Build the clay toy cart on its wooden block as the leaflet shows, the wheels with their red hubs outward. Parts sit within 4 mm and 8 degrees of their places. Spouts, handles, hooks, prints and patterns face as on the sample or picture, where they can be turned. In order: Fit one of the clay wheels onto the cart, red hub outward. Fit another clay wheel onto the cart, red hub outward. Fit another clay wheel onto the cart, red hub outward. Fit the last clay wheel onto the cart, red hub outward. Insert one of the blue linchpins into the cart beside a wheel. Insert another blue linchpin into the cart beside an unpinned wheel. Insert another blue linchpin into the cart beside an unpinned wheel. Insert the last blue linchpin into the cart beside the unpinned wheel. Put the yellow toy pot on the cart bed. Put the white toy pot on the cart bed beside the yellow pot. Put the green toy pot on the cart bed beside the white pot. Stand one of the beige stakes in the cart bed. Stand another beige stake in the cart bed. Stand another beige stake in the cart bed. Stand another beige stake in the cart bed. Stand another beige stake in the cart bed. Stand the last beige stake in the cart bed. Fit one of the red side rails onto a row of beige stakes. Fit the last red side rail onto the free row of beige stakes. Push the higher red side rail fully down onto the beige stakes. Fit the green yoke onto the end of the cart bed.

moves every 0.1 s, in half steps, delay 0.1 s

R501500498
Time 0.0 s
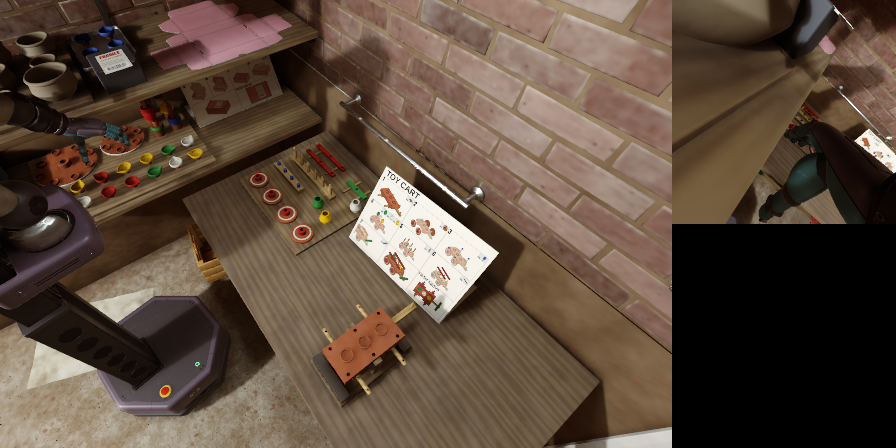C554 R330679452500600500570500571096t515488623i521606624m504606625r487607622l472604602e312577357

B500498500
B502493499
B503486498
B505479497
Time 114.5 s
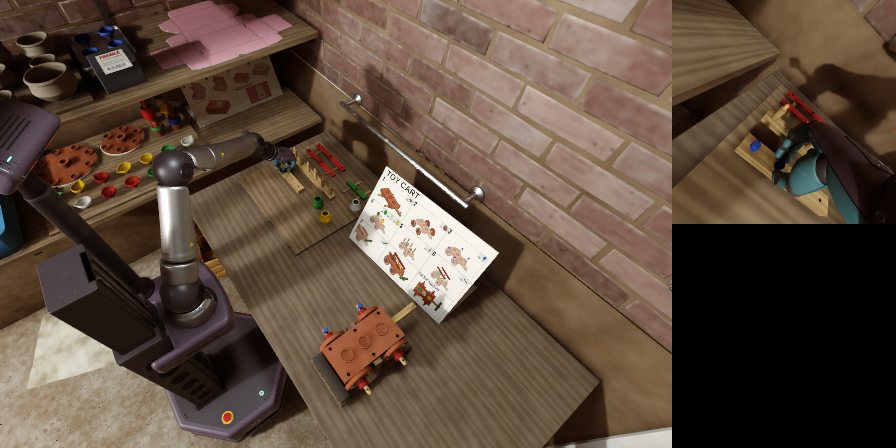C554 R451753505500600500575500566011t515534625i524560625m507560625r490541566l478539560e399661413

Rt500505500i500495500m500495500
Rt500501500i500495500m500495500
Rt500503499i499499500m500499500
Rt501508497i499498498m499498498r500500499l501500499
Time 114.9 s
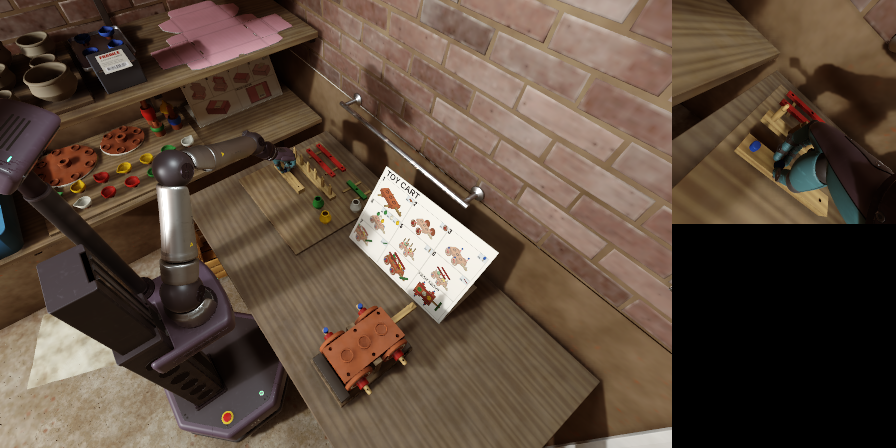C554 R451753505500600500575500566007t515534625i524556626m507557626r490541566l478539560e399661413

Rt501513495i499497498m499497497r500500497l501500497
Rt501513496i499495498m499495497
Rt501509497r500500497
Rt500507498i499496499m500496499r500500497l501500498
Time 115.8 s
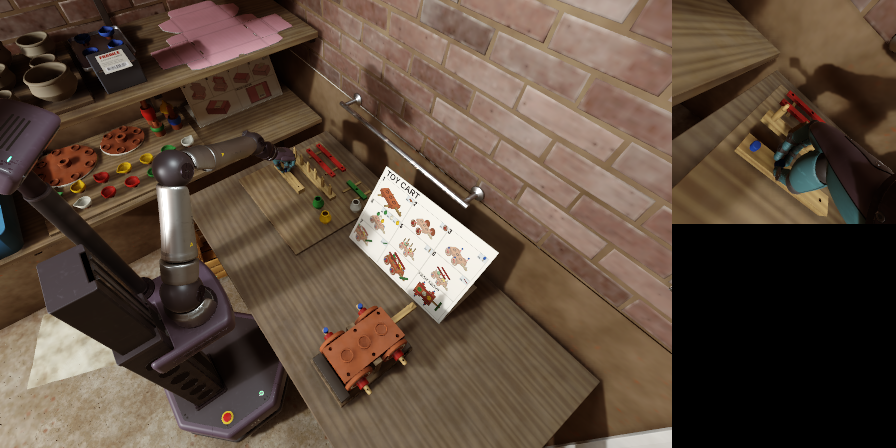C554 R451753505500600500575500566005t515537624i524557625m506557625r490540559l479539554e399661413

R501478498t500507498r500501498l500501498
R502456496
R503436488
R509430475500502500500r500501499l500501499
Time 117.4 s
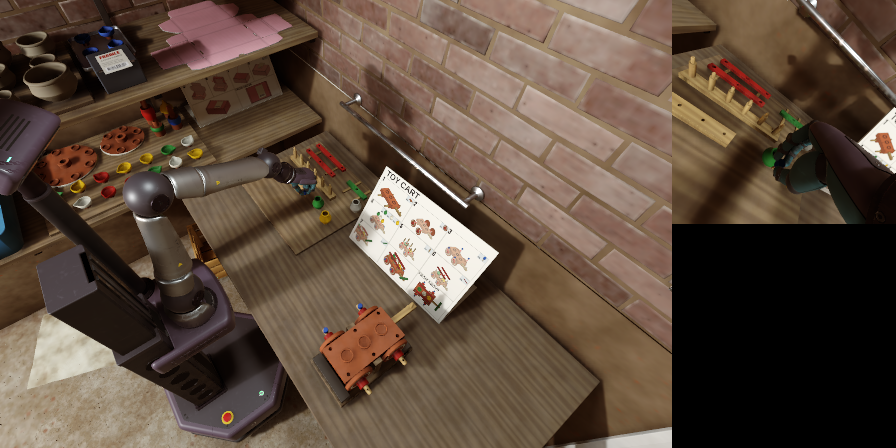C554 R477733453501600500582499558005t515537624i524557625m506557625r490542557l478541551e400645375

R558480381
R559480382500506500500
R558480379498506499500
R560478380499508497500
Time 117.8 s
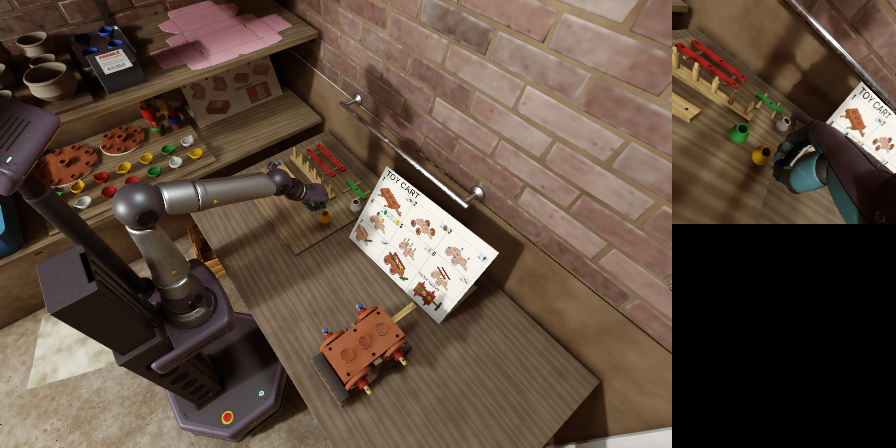C554 R488730432501600501584498555005t515537624i524557625m506557625r490542557l478541551e399644367

R558480381499508497500
R559480382501506498500
R560480380500506500500
R560480380500506500500t499507498r499501500
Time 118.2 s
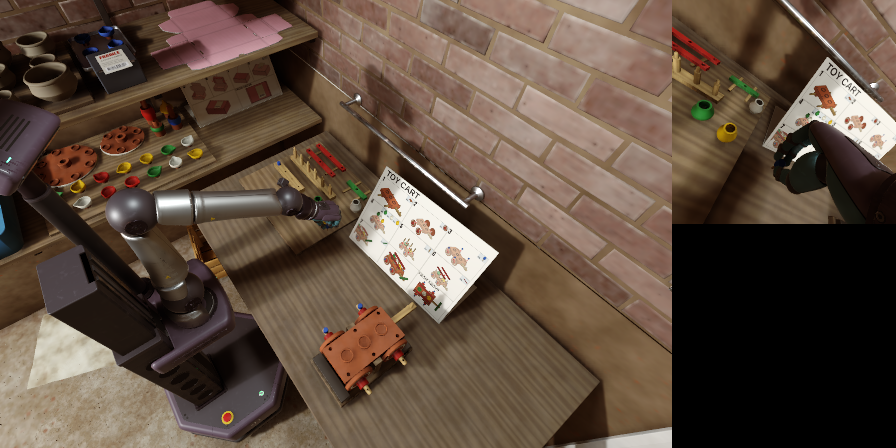C554 R499726409502600501586498551005t515537624i524557625m506557625r490542557l478541551e398643364

R560480380500506500500
R558482381501506498500
R558480381501506498500
R558480381499506497500i499496498m500496498
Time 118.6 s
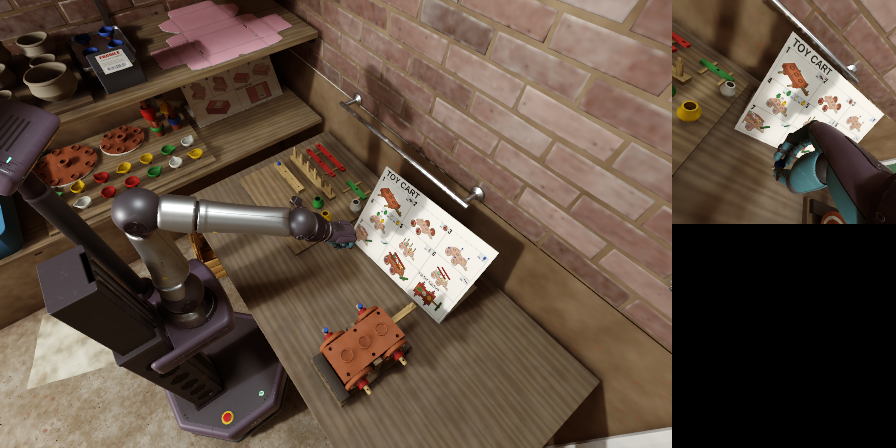C554 R509723391503600501588497548005t514537624i524557625m506557625r490543557l478541551e402644365

R559480382498506499500t500508498r500500499
R559480382500506500500
R559480382501508498500i499496499e564512509
R558480381501508498500t501509497
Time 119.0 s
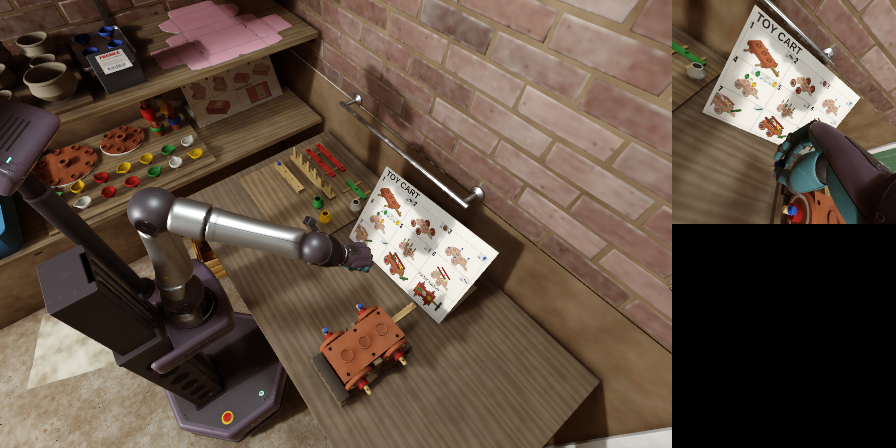C554 R521719367503600501590497544005t514537624i524557625m506557625r490543556l478541551e412645367

R558480381i499495499m500495498
R558480381501506498500t501510496m500495497
R558480381501506498500t501510497i498494498m500494497l500501500
R558480381501508498500
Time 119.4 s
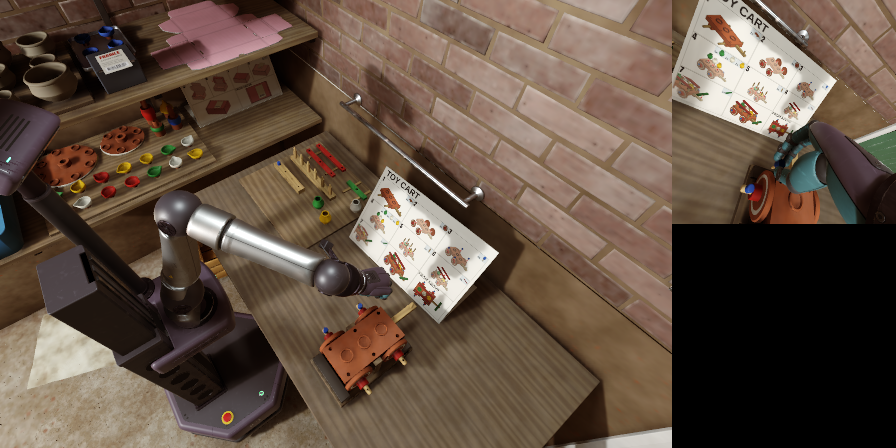C554 R530716349504600501591496541005t514537624i524556625m506557625r490543556l478541551e425649365

R558482381500508500500
R557482383500508500500
R557488383499506497500
R553498390499506497500
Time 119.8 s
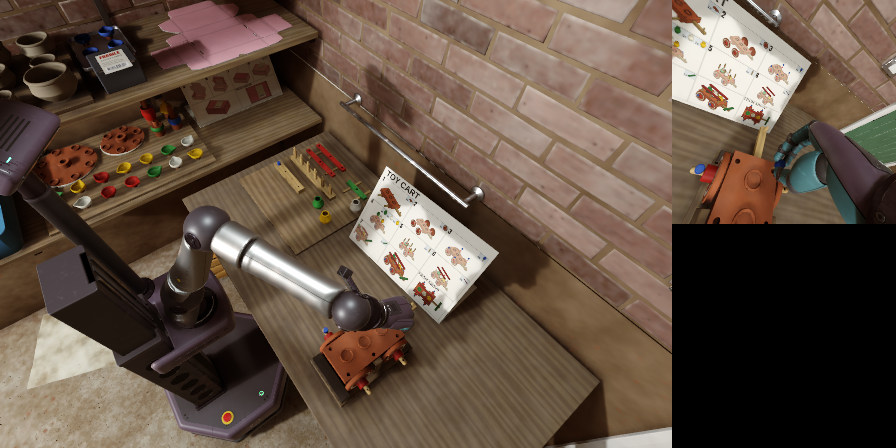C554 R540713328504600501593496537005t514537624i523557625m506557625r490543556l478542551e440656357

R538532420499506497500e558544463
R520564454501506498500
R505572485
R499558497
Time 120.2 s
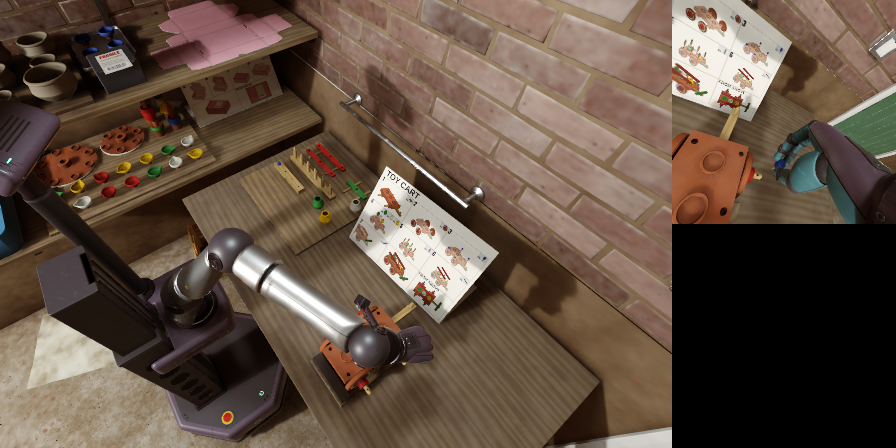C554 R547721315505600501594495533005t514537624i523557625m506557625r490543556l478542551e448663352

R497534501
hold
hold
hold
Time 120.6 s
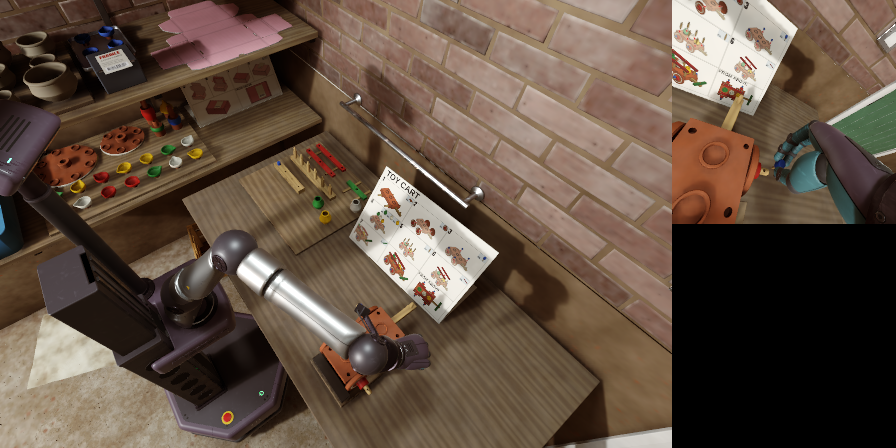C554 R547726315505600501594495533005t514537624i523557625m506557625r490543556l478542551e448663352

hold
hold
hold
R495498502
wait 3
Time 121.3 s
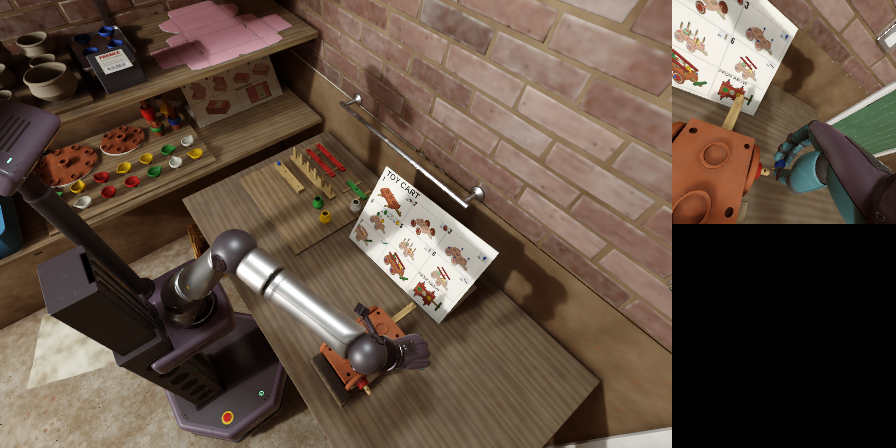C554 R547726315505600501594495533005t514537624i523557625m506557625r490543556l478542551e448663352

hold
R497510501502500501500
R497520501504500502500
R497528501505500502500
R497526501
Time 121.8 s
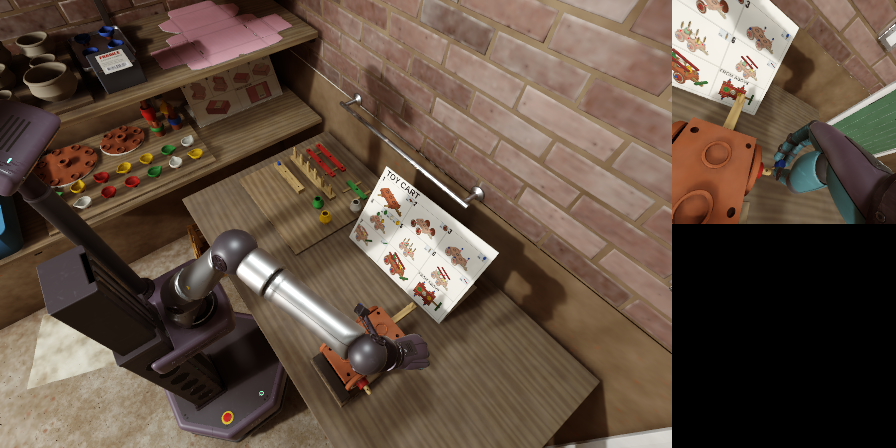C554 R547728316504600502594495533005t514537624i523557625m506557625r490543556l478542551e449663352

R497522501
R497518501
R498512499
hold
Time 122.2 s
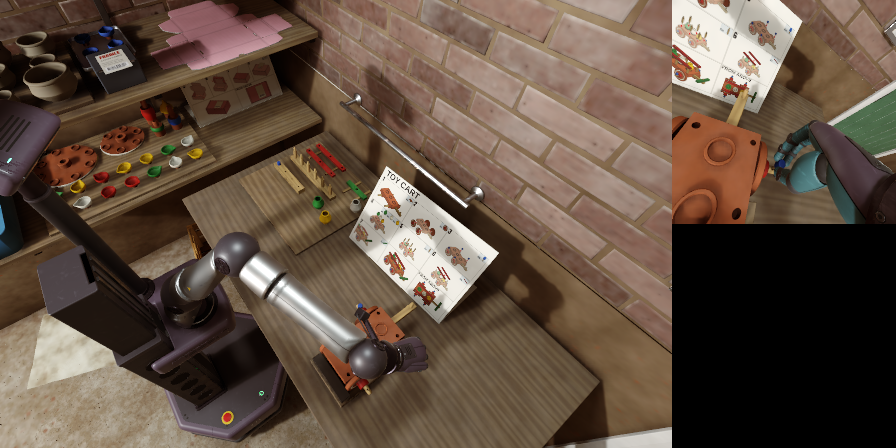C554 R547732316504600503594495533005t514537624i523557625m506557625r490543556l478542551e449664351

hold
hold
R497504501
R497510501
R497514501
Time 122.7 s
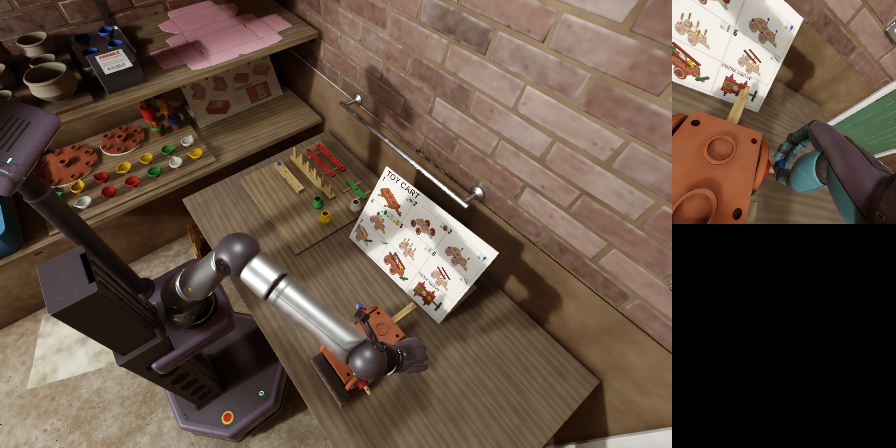C554 R547734316504600503594495533005t514537624i523557625m506557625r490543556l478542551e450664351

R497514501t502510497m500495498
R497510501
hold
Rt502509497i499495498m499496498
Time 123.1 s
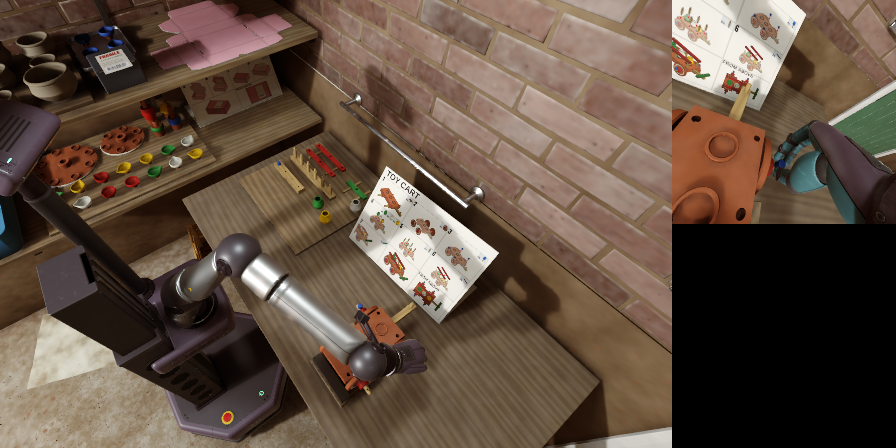C554 R547736316504600503594495533005t514537624i523557625m507557625r490543556l478542551e450665351

Rt502507498i499496499m499497499
hold
Rt501505499i500497499
Rt500502499i500498499m500499499
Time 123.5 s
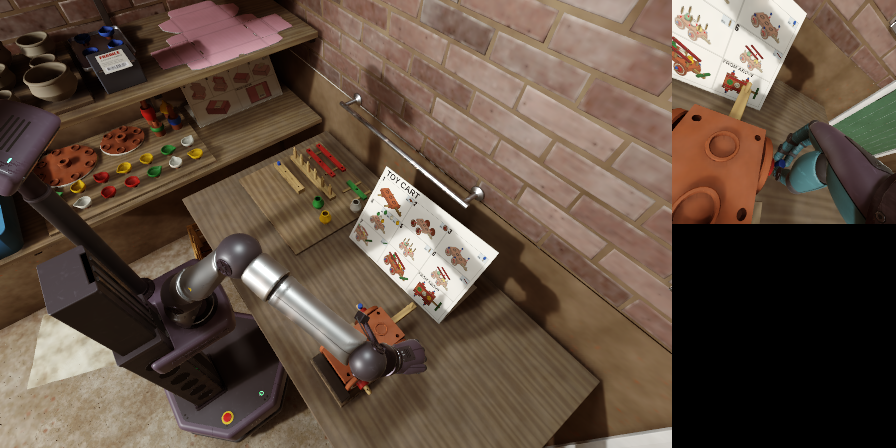C554 R547736316504600503594495533006t515537624i523557626m506557625r490543556l478542551e450665351

Rt499499500i500501500m500501500
Rt500497500i500503500m500504500
Rt500495500i500505500m500506500
Rt500490500i500510500m501511500r500500503l501498503
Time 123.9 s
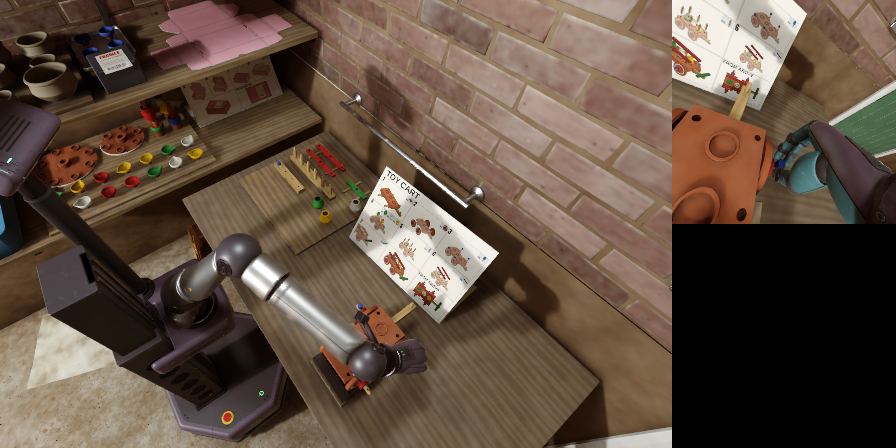C554 R547736316504600503594495533010t515534625i524559626m506559625r490543556l478542551e450665351

Rt500492500i500508500m501507500r500499504l500499503
Rt500495500r500498507l500499504
Ri500501500r500499504l500499502
Rr500501503l501498504
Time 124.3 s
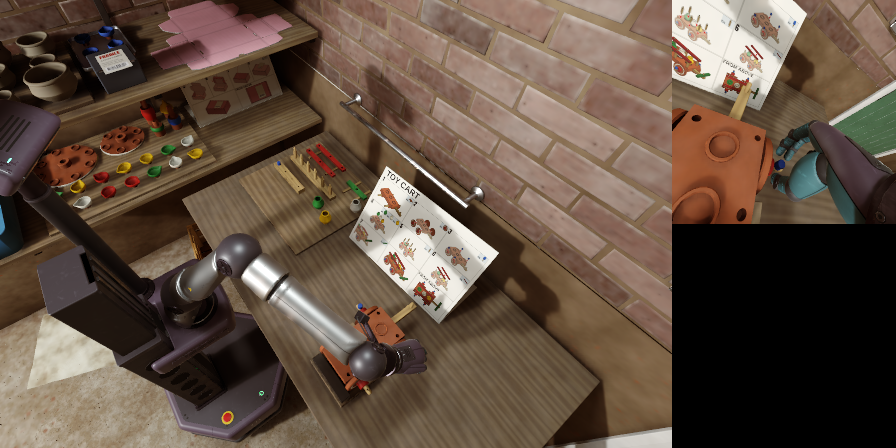C554 R547736316504600503594495533026t515526625i524567625m507568625r490541561l478541555e450665351

R496494498r500500502l501499504
R496478498r500500502l501499504
R496454498
R497430501500498500500r500500501
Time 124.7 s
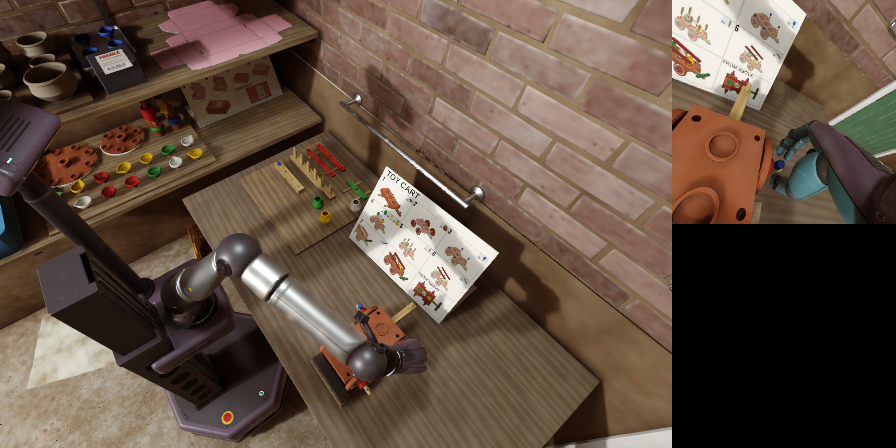C554 R547734316504600503594495533027t515526625i524567626m507568625r490541564l479539559e449664351

R494416508500496500500r500499501
R477428538500492500500
R459450572500488500500r500499501e453460541
R444478602500486500500
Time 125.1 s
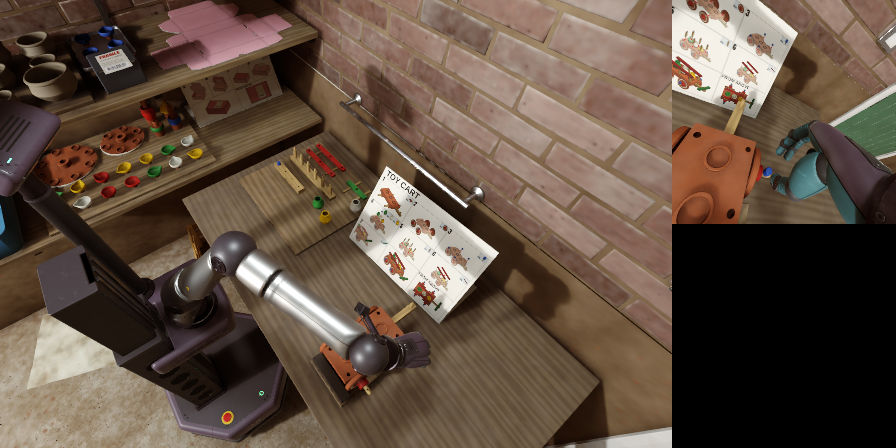C554 R545722319504600504593495536027t515526625i524567626m507568625r490541565l479539560e444660354

R438498615500486500500
R436510618500488500500
R436514618499488502500
R435514620499488502500
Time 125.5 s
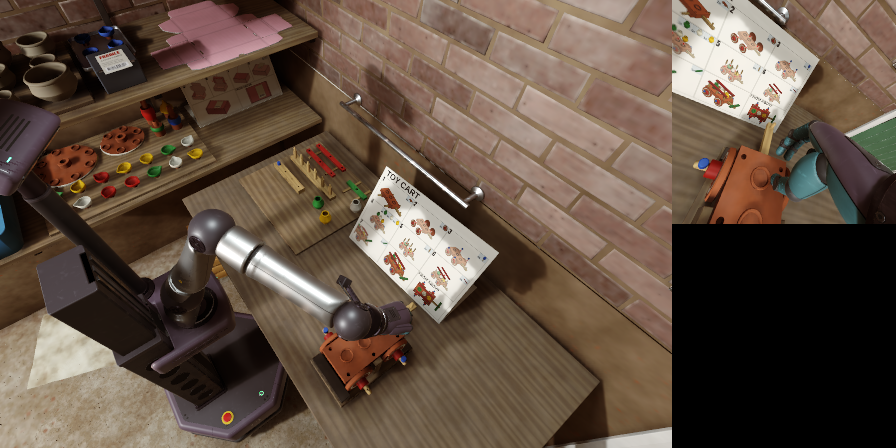C554 R535721339504600504590495543027t515526625i524567626m507568625r490540566l479539560e431652362

R436514618497488501500
R436512618498488499500
R436512618500488500500
R436512618500488500500
